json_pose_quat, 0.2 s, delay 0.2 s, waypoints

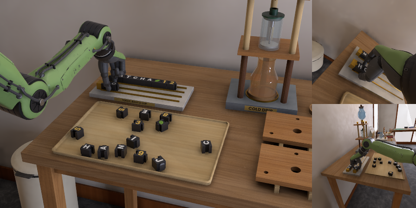R 667 -94 36, 1 -3 -100, 98 20 0, 18, tips 15 24 124, 15 70 126, 6 43 73, -10 40 65. Base. Camera -245 -778 596, 76 44 -49, 50 -87 0
{"arm": {"position": [0.667, -0.094, 0.036], "rotation": [0.012, 0.632, 0.775, -0.008], "gripper": 0.018, "thumb": [0.015, 0.024, 0.124], "index": [0.015, 0.070, 0.126], "middle": [0.006, 0.043, 0.073], "ring": [-0.010, 0.040, 0.065]}, "base": [0.000, 0.000, 0.000]}

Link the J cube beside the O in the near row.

{"arm": {"position": [0.646, -0.117, 0.066], "rotation": [0.013, 0.630, 0.776, -0.011], "gripper": 0.022, "thumb": [0.015, 0.021, 0.125], "index": [0.015, 0.073, 0.126], "middle": [0.006, 0.044, 0.073], "ring": [-0.010, 0.040, 0.066]}}
